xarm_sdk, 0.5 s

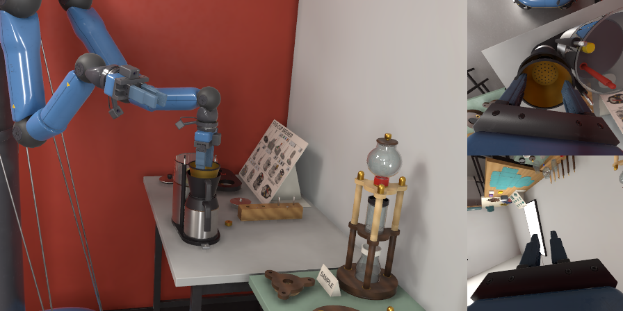R 509 -463 545, 85 -49 -21, 50 87 0, 23. L 578 -5 252, -1 0 -100, 19 98 0, 70. Base. Camera 757 -1689 781, -5 96 -28, 100 7 7
right.set_servo_cartesian([508.7, -463.4, 545.5, -179.8, 78.1, 150.3])
right.set_gripper_position(209)
left.set_servo_cartesian([577.7, -4.9, 252.2, 179.9, -0.7, 169.0])
left.set_gripper_position(636)
base.move(0.0, 0.0, 0.0)

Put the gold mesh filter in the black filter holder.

right.set_servo_cartesian([508.6, -463.3, 545.6, -179.5, 78.0, 150.6])
left.set_servo_cartesian([577.2, -4.3, 217.5, 179.9, -0.6, 169.0])
left.set_gripper_position(680)
base.move(0.0, 0.1, 0.0)
